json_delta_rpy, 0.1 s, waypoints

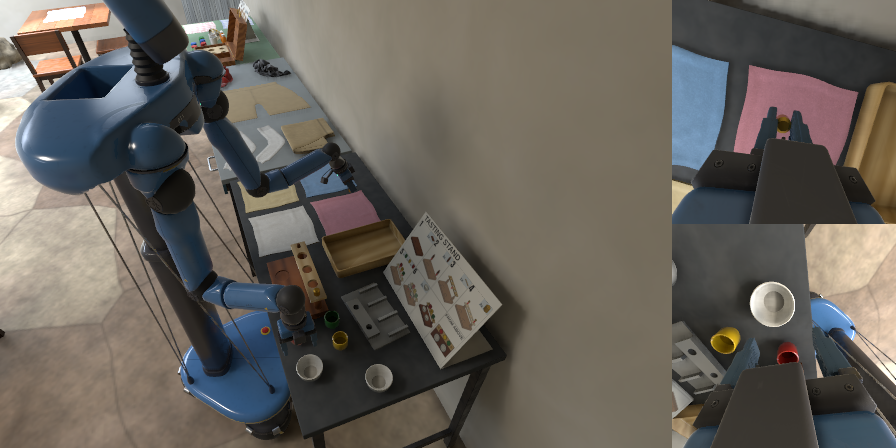R 344 -334 942, 1 0 -100, -95 -31 -1, 77. L 528 437 930, 36 15 -92, 37 -93 0, 21. Base. Camera 481 -964 2015, -1 73 -68, 100 -1 -3

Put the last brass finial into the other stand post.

{"right": {"position": {"x": 0.2, "y": 0.1, "z": -0.1}, "rotation": {"roll": 0.2, "pitch": 0.2, "yaw": 0.0}}, "left": {"position": {"x": -40.7, "y": -77.6, "z": 26.0}, "rotation": {"roll": 0.0, "pitch": 0.0, "yaw": -4.5}, "grip": 0.00}, "base": {"forward": 0.3, "left": -0.1, "turn_left": 0.0}}
